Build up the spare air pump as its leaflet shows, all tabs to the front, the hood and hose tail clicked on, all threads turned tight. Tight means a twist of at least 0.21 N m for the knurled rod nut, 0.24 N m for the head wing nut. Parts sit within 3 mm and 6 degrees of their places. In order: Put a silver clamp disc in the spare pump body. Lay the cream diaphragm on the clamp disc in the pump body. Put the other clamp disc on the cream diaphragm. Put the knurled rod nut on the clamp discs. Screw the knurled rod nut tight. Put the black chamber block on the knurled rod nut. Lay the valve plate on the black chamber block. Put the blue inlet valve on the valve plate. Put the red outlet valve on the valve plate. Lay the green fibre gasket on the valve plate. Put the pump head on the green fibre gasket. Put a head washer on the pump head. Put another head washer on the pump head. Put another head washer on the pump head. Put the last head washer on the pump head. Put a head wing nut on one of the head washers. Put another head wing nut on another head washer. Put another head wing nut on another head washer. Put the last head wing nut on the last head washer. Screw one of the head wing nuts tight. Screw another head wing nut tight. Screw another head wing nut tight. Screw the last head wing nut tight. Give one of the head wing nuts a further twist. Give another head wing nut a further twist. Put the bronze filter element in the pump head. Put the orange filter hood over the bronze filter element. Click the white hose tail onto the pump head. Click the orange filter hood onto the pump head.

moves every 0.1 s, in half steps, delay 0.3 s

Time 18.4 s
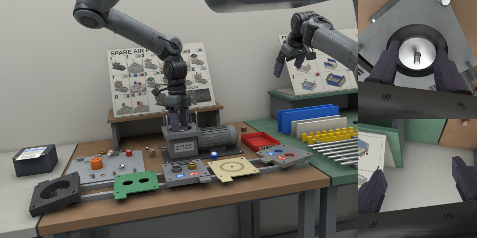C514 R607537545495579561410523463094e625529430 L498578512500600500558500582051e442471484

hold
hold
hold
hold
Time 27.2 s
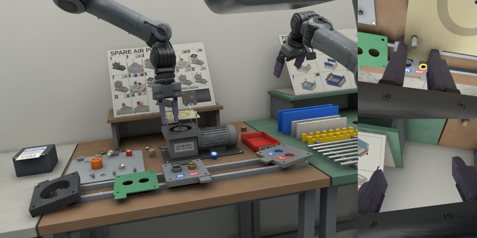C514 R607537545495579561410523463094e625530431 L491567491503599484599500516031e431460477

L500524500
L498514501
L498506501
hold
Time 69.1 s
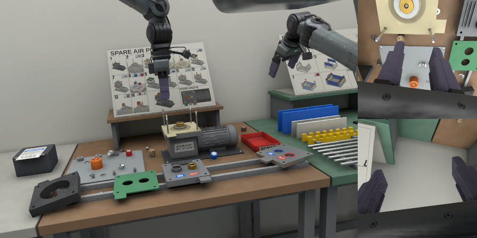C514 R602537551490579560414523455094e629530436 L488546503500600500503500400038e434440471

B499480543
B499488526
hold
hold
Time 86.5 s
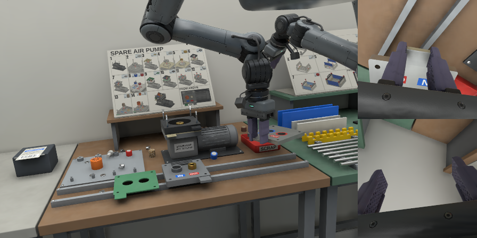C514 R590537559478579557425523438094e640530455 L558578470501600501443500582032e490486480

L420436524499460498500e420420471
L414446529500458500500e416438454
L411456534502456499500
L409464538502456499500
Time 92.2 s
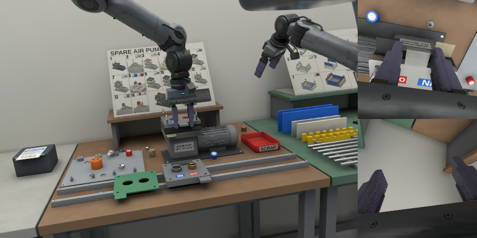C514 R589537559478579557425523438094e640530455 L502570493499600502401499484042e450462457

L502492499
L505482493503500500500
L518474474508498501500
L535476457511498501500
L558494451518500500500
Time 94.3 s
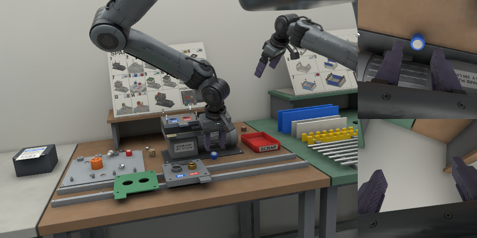C514 R589537559478579557425523438094e640530455 L526592494497593535402504481042e460488455

L501518507
L498508501
L500502500
hold
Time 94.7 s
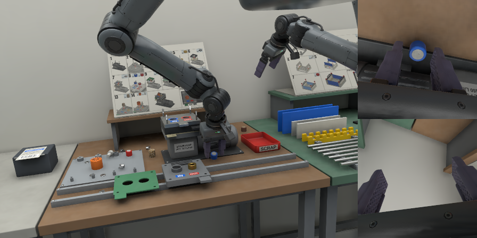C514 R590537560478579557425523438094e640530455 L526600497495593535402502480042e464492457

hold
L500500500500500500477
hold
hold
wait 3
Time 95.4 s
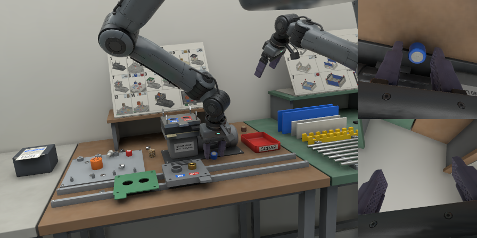C514 R589537559478579557425523438094e640530455 L526600497495593535402502480042e464492457

hold
L500500500500500500495
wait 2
L499492498
L499480493
L499464483
L499446472499502498500e474480485
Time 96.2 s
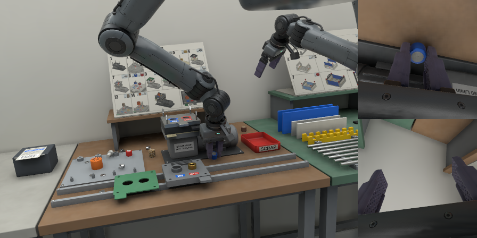C514 R589537559478579557425523438094e640530455 L526600497495593535402502480023e464492457

L496428464494504500500e470472486
L486414465491506502500e471468488
L474406472488508502500e468454493
L459404483483512501500e469438500
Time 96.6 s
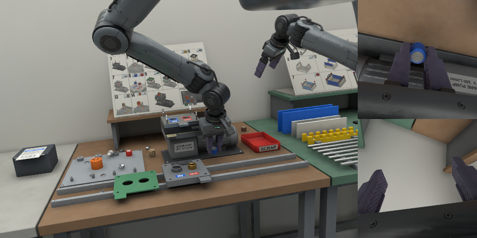C514 R590537559478579557425523438094e640530455 L526594494495593535402502480023e460489454

L442412500479514503500e466426500
L430426520479514503500
L424446544477516501500
L423464561477516501500
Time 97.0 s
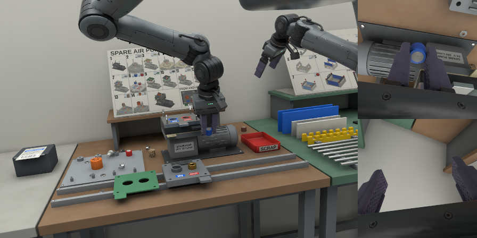C514 R590537559478579557425523438094e640530455 L520572487497596527401501487023e453479452

L427482575480516498500
L435498581483514499500e513478531
L452510570487510500500e521484540
L469518553492508499500
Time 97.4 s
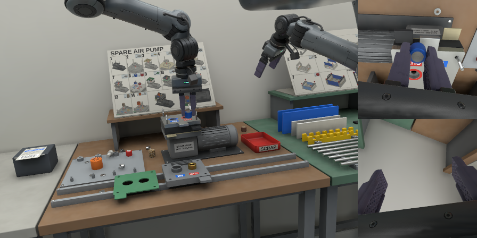C514 R589537559478579557425523438094e640530455 L504560495498599511400499499023e447465451

L482520528494504500500
L492518509
hold
hold
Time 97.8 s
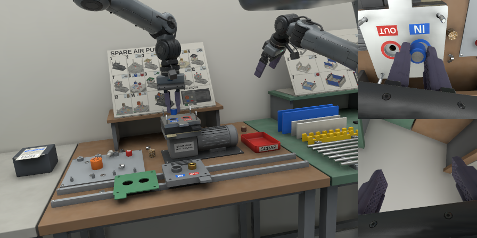C514 R589537560478579557425523438094e640530455 L493561510500600501400500508023e451462458

hold
L502506499
L503510500499500498500
L503512500
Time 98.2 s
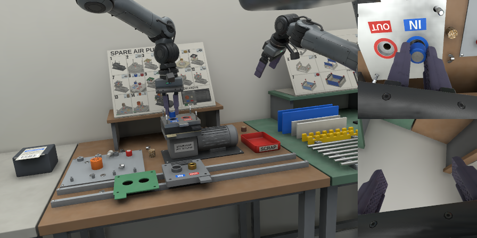C514 R589537559478579557425523438094e640530455 L492563512500600500400500509023e452463459

L502514499
L500512500
L500508500
hold
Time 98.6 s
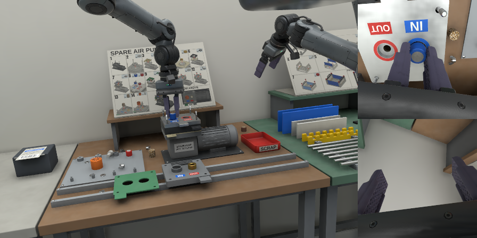C514 R589537559478579557425523438094e640530455 L493565512501600499400501508023e452464460

hold
hold
L500500500499500498510
hold
hold
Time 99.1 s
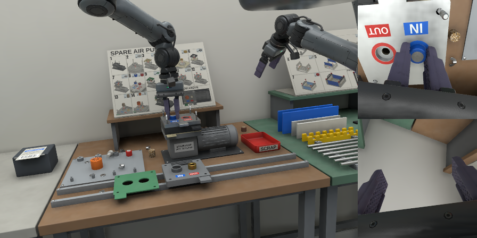C514 R589537559478579557425523438094e640530455 L493567511501600499400501509023e453465460

hold
hold
hold
hold
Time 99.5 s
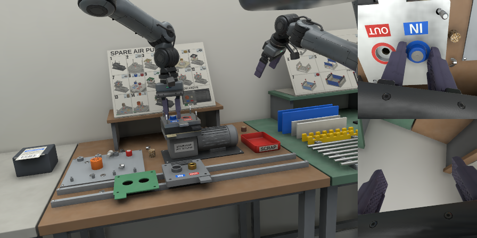C514 R589537559478579557425523438094e640530455 L493567511501600498400502509033e453465460

hold
L498492501501502502507
L491482502
L468476506500504500500
L445476510500508500500
L418488515500510500500
L401502516500512500500
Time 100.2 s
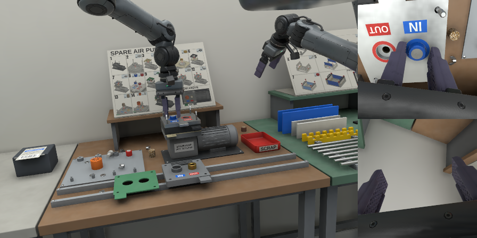C514 R590537559478579557425523438094e640530455 L492565512501600499400501510033e452464459

L395520516501510502500
L398536519503510500500e498504494
L406554517500510500500e509514508
L416566516501508502500e517530517
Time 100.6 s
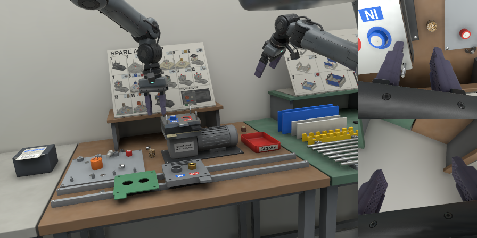C514 R589537559478579557425523438094e640530455 L475563515501600499401501517040e449461455

L435578511501508502500e525542520
L453582506501508502500e531548524
L474566506e529540522
L487544503501502502500
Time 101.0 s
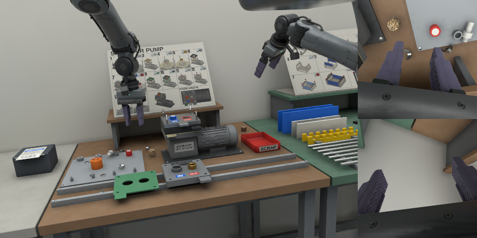C514 R589537559478579557425523438094e640530455 L456572518501600499403501523040e450465457

L494522502
hold
hold
hold
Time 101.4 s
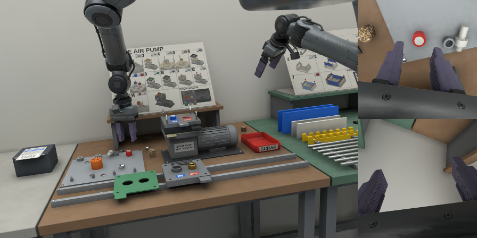C514 R590537560478579557425523438094e640530455 L447588520500600500404500528040e456473461

hold
hold
L501516502
L501532502
L503542500
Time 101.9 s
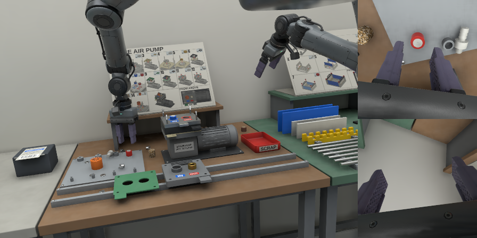C514 R589537559478579557425523438094e640530455 L447589520500600500404500528040e457474461

L500542500
L500532500
L500520500
hold
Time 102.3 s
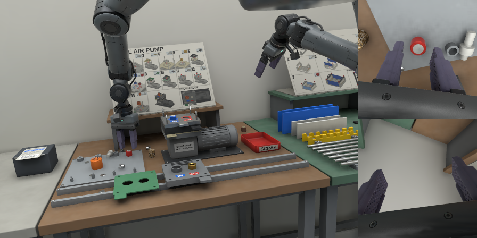C514 R590537559478579557425523438094e640530455 L447594520500600500404500528040e461478463

hold
L498500501
hold
hold
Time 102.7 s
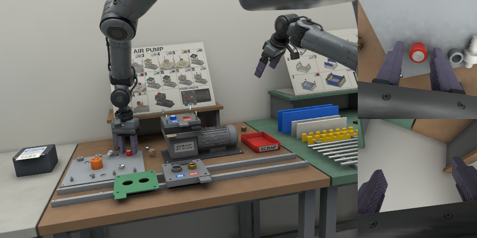C514 R589537559478579557425523438094e640530455 L447599520500600500404500528040e464482465

L500500500500500500479
hold
hold
hold
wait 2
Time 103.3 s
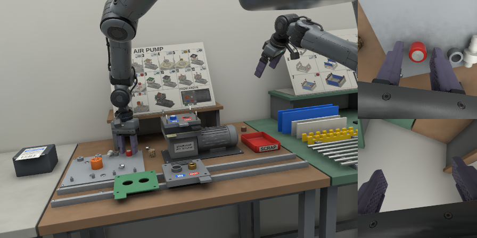C514 R589537559478579557425523438094e640530455 L447599520500600500404500528040e464482465

hold
hold
L500492500500500500495
L501482502
L503460500
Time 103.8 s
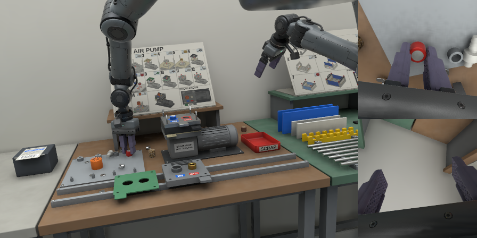C514 R589537559478579557425523438094e640530455 L447599520500600500404500528023e464482465

L509440498
L517420499500502500500
L529408497e456434477
L541404496499502498500
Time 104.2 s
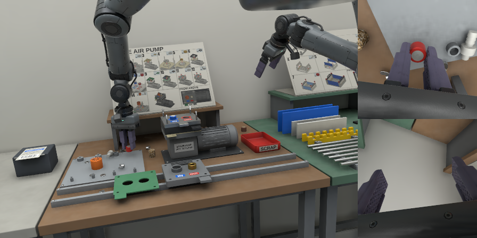C514 R590537560478579557425523438094e640530455 L448593520500600501404500528023e461479463

L552410493499502498500
L564418492499504498500
L574426492
L584438491500502500500
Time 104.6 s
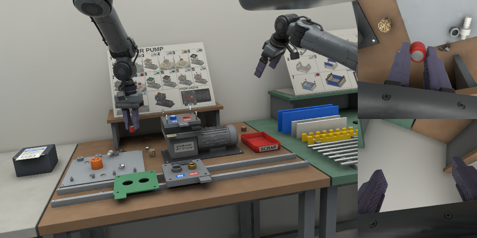C514 R589537560478579557425523438094e640530455 L455573519500600501404500529023e451465457

L593452489500502500500e505476515
L600468488499504498500
L602482490499504498500
L602502490500504500500
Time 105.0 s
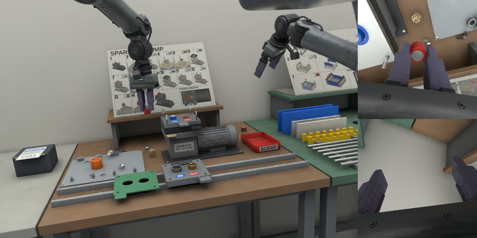C514 R589537559478579557425523438094e640530455 L472558517500600501405499531023e448458455

L596520489500504500500
L579532491
L553534494499502498500
L527528495
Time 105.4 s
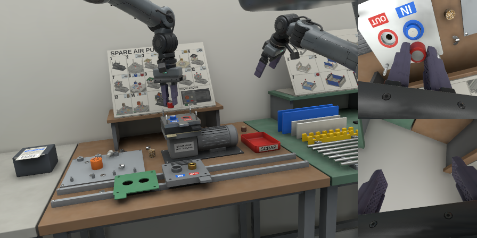C514 R589537560478579557425523438094e640530455 L494555515500600501406499534023e452457461

L510518499
L503510500
hold
hold
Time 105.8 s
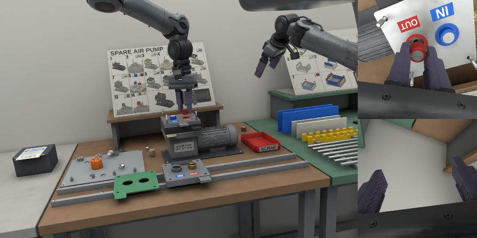C514 R590537559478579557425523438094e640530455 L504562513500600500406500535023e457463466

hold
L498502501498500501500
L500506500
L500510500497500500500
L500512500497500500500
